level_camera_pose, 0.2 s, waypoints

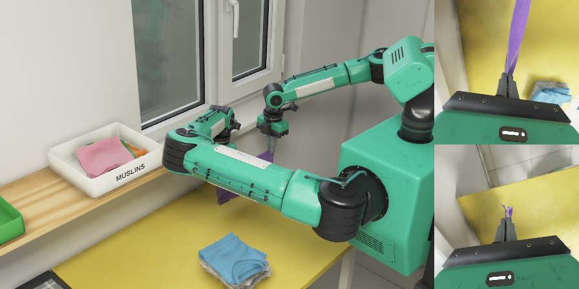R 191 958 1665, 0 100 0, 67 0 -74, 2. L 5 957 1501, -1 100 0, 67 0 -74, 2. Base. Camera 1907, 0 49 87, 100 0 0
R548739666500600500567500426002 L501739625499600500567500426002 B500500500

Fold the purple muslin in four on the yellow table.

R548741666500600500567500426000 L502741625499600500567500426000
